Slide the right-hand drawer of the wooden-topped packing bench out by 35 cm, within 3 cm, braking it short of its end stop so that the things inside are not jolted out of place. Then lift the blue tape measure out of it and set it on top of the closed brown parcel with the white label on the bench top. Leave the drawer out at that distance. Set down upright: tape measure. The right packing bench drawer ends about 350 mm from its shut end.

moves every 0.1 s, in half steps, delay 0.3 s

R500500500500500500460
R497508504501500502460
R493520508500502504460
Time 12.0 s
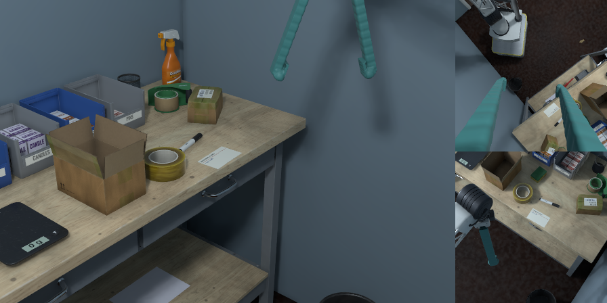C528 R558624584500600500401500489190e644564500

R488538515498504510500
R481560523498504514460
R476576528497506521460
R472588532498508528460
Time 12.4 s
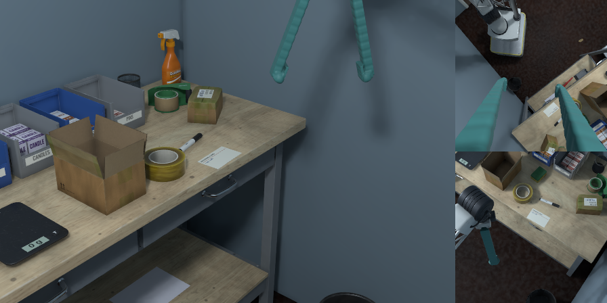C528 R557627585498600500400498490181e645564499

R472594537498510532460
R467596537499512534460
R467596537500512536460
R469592536501512538460
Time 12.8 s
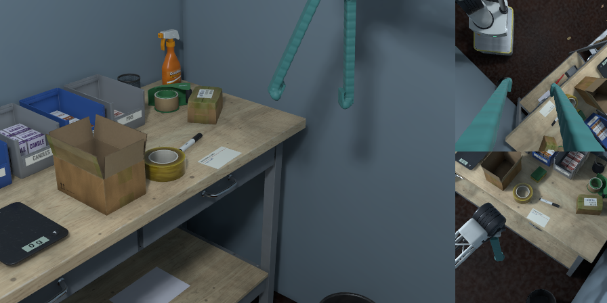C528 R552644591483599497402483495146e650563498

R471590535499514538460
R469590536499514538460
R471588535499514538460
R471588535501514538460
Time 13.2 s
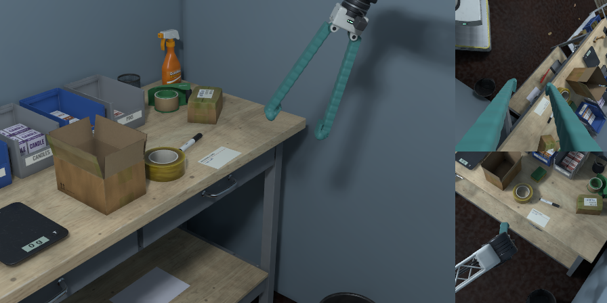C528 R544664599459591496409459504110e658561496

R471586535500514536460
R471586535499514534460
R470588538498514535462
R470588538498512535500
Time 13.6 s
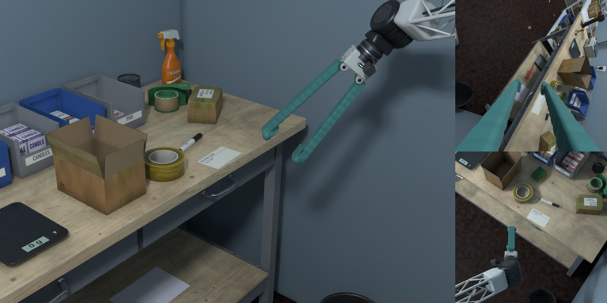C528 R538683606436577499424437513074e661561498

R467592541498512532500
R465592541498512530500
R463590541498512528500
R464586543498510528500
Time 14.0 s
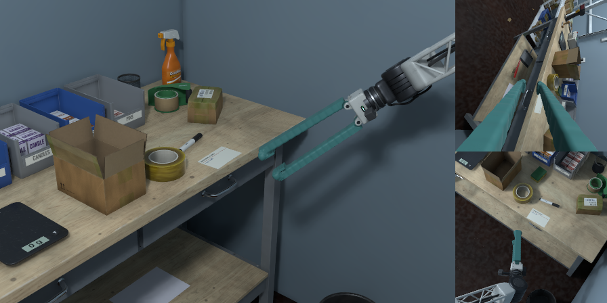C528 R531702613419559503443420520038e659564511

R463580541498508523500
R461572542499506516500
R462558535500504509500
R469540527
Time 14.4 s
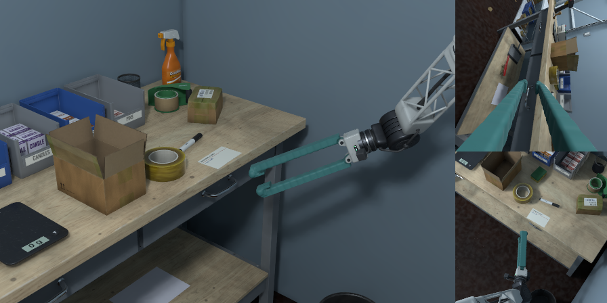C528 R523720622410542508461411526031e650574535

R479520520
R489506510
hold
hold
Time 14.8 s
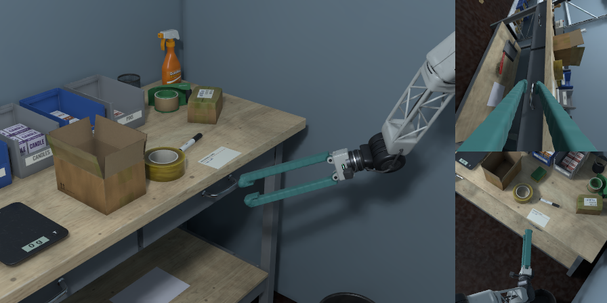C528 R516731629407537509467410527031e642585553

hold
R492504506502500504500
R481510516505500504500
R469518527507500510500
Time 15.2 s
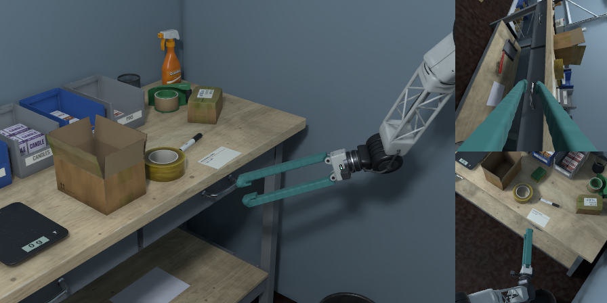C528 R515732630408537510467409527031e641586554

R460518532511502512500
R455520539512502514500
R456514536512500514493
R464514532507500510500
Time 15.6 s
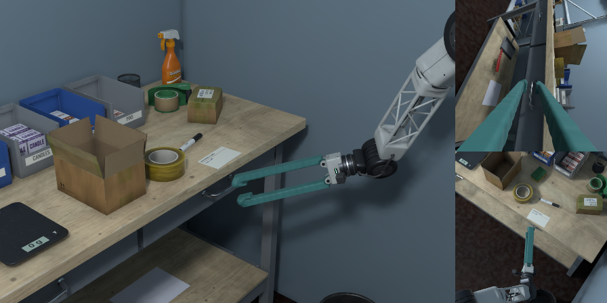C528 R511734634406532511471407523031e638589559

R474508520
R488502511
hold
hold
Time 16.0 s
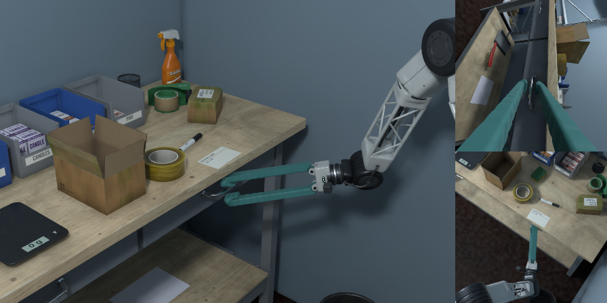C528 R501737641404524512478404517025e630600570

R502500499500502500476
hold
hold
hold
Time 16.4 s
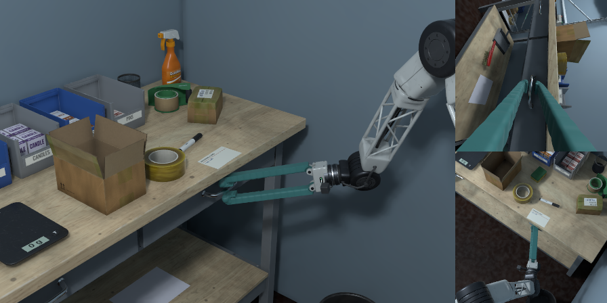C528 R501738641404524513478404517023e629600570

hold
hold
hold
R506498495
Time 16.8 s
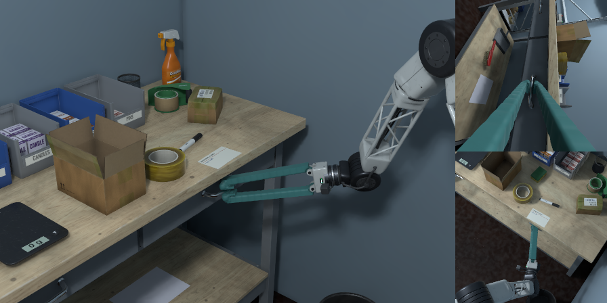C528 R501738641404525513478404517010e629600570

R516498487498500501500
R531498473496500497500
R545498461495498496500
R563498448495498494500
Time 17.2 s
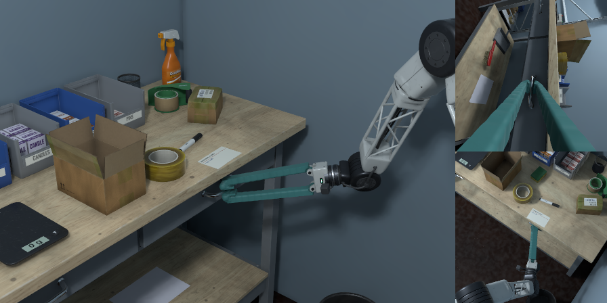C528 R502738641404524514478404518010e630599570

R570498444494498492500
R575498439493498490500
R577498436492498488500
R579498435492500488500
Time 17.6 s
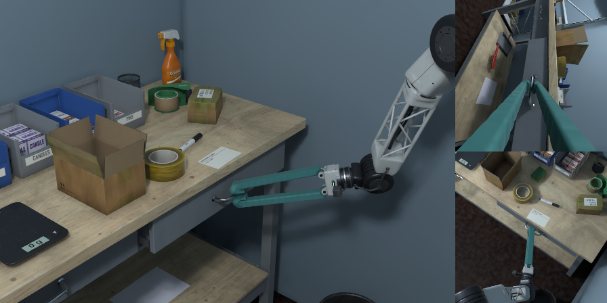C528 R511738633405527513476405520010e634596567

R579498435492500488500
R579498435491498491500
R579498435491498491500
R577498436493500490500
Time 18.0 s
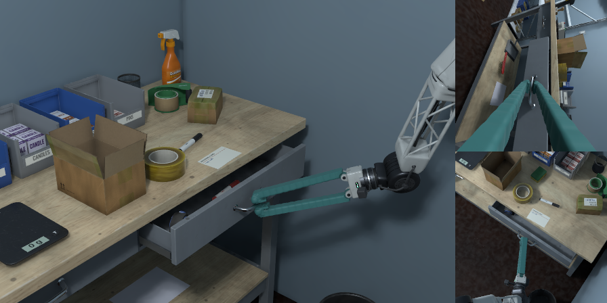C528 R527738620407535512469408525010e644587557

R577498436492500488500
R579500435492498488500
R577500436492498488500
R573500440493500490500
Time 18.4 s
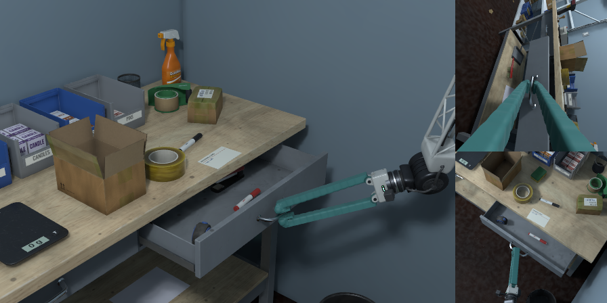C528 R544738607409540510464412530010e653579547

R568500445493500490500
R557500453494498492500
R546500463495498491500
R533500472496500493500
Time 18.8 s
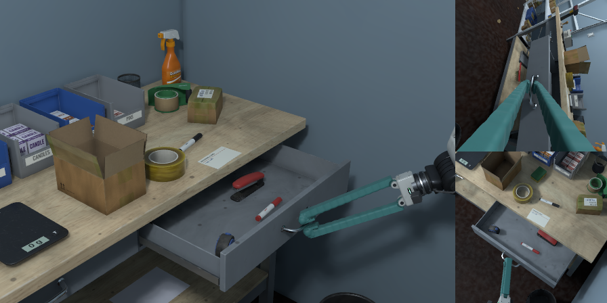C528 R560738594412546507459416534010e663573536

R522500482497500495500
R511500490
hold
hold
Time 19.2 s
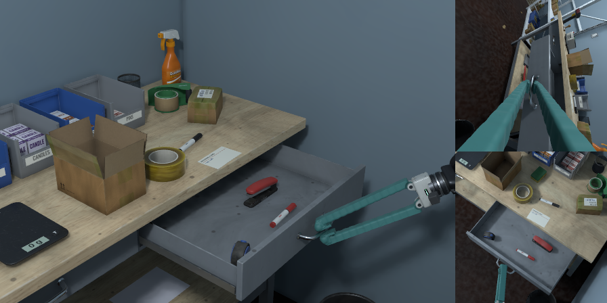C528 R569738587414550506455418537010e668569528

hold
R500500500500500500500
hold
hold
hold
R500500500500500500514
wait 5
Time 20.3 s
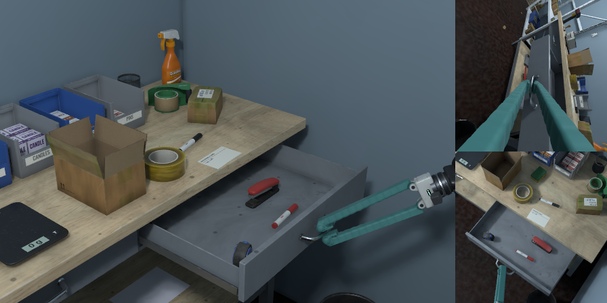C528 R569738586414550505455419537010e669568527

R504496498
R512490489501498497500
R524478481
R536462470497498495500
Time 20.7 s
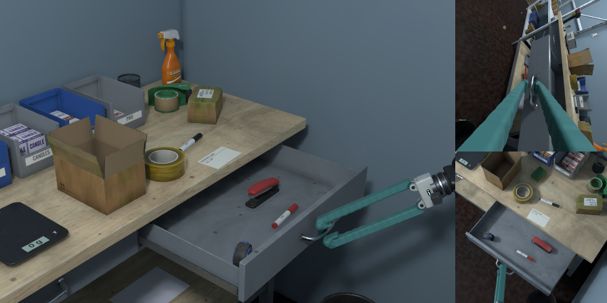C528 R569738586414550505455419537024e669568527

R537446468492496493526
R522424473488492486500
R501416484485488479500
R470422486481486476500
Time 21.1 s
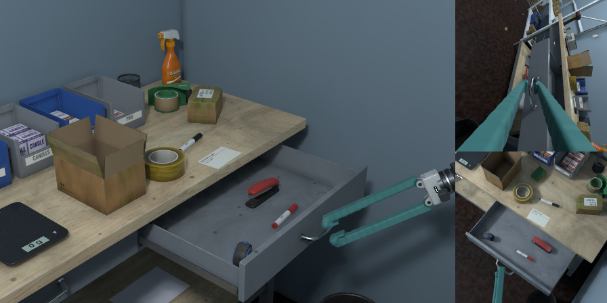C528 R575732581415552504453420538024e673564512

R446440487479486477500
R429458484479486477500
R423472481480488479500
R418484479480488479500
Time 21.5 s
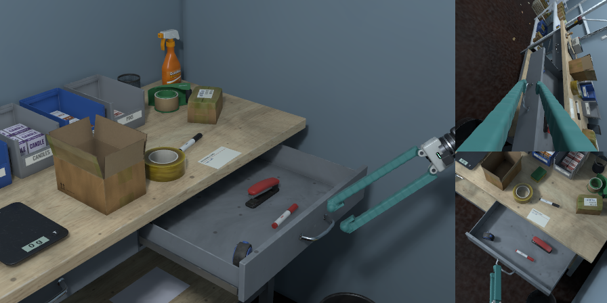C528 R573716578424565491438433542045e671560495

R416488480478486480500
R413492479476486479500
R411496480476488479500
R409498479476488479500
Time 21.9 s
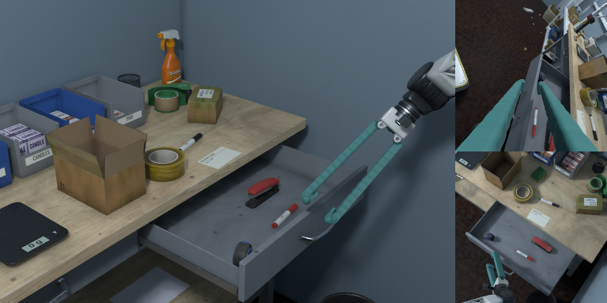C528 R559711574438575477424451543050e665561499

R408498477476486479500
R405500477477486481500
R402502476477488481500
R406510478480490483500
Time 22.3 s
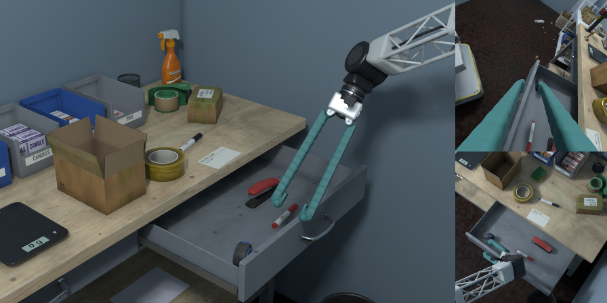C528 R541709570457581460413474541050e648567515

R416522480483492489500
R440526483487496496500
R467530492
R487520497496502505500
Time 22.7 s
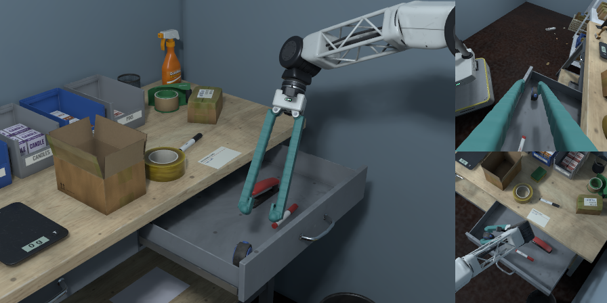C528 R521710566476581446406496534050e623579531

R497510499
hold
hold
R500500500
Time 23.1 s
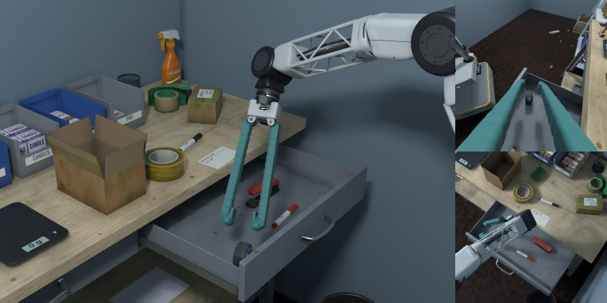C528 R512715563481578441405501532050e613586537

R500510500
R500522500
R500542500500502500500
R501556502500504500500
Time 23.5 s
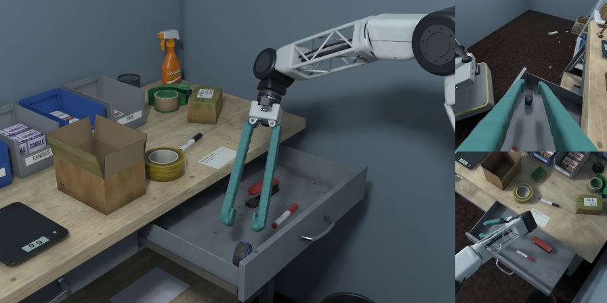C528 R512716563479578440406500533050e614586538

R501564502500504500500
R503566501
R501566502502502499500
R501562502502502499497
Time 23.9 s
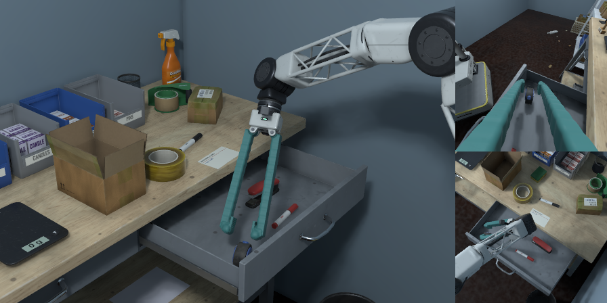C528 R512724564479577441406500534050e612588540

R501548502
R503532501
R502514499
hold
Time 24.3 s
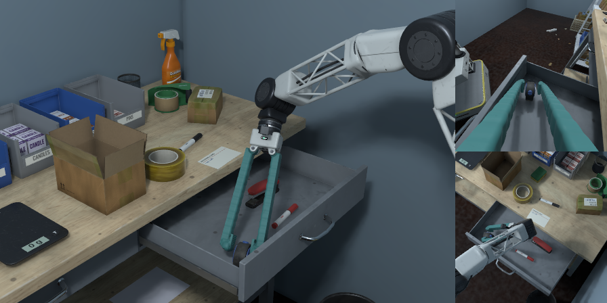C528 R512738564478577440406501535050e609591544

hold
R500498500503500501470
hold
R500498500500500500500
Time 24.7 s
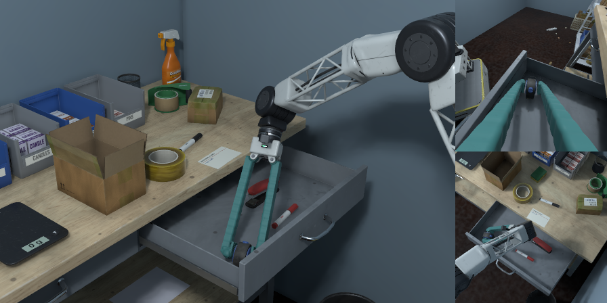C528 R512742564478577441407500536047e608592545

hold
hold
hold
hold
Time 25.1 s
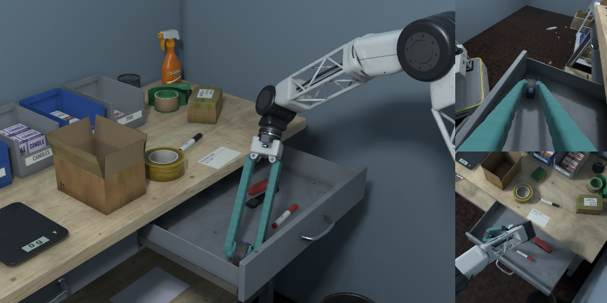C528 R512742564478578441407500535031e608592544

hold
hold
hold
R501486502
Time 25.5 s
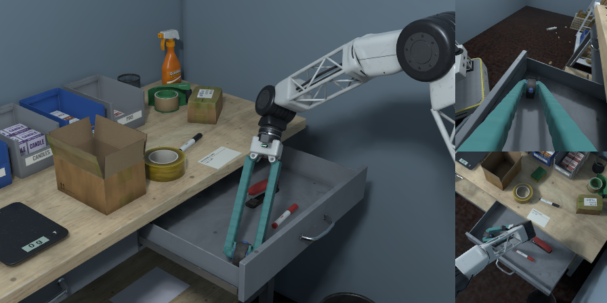C528 R512742564478578441407500536031e608592544

R501466502
R501438502
R500416504
R497400513
R497390520
